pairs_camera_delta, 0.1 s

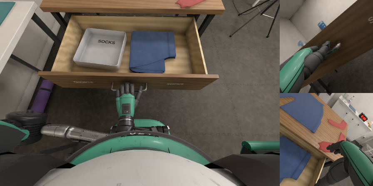R 199 -353 275, 0 33 94, 0 -94 33, 96, tips 15 -12 123, 21 106 124, 4 106 125, -13 107 122, -28 104 102. L -43 10 490, -2 -31 95, 4 95 31, 0, tips 64 -96 80, 23 -82 105, 5 -84 111, -13 -80 107, -32 -69 91. Base. Head 0 57. Camera 1173, 0 -33 -95

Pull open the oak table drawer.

R: position x=+0 y=+2 z=-3 rotation rx=+0.2 ry=+0.0 rz=+0.0 | L: position x=+3 y=+9 z=-5 rotation rx=+0.6 ry=+1.8 rz=+1.9 thumb thumb_x=-1 thumb_y=+0 thumb_z=+0 index index_x=+0 index_y=+13 index_z=-8 middle middle_x=+0 middle_y=+0 middle_z=+0 ring ring_x=+1 ring_y=+17 ring_z=-10 little little_x=-1 little_y=-11 little_z=+5 | base forward=+0 left=+0 turn_left=+0.0 | head pan=+0.0 tilt=-0.1
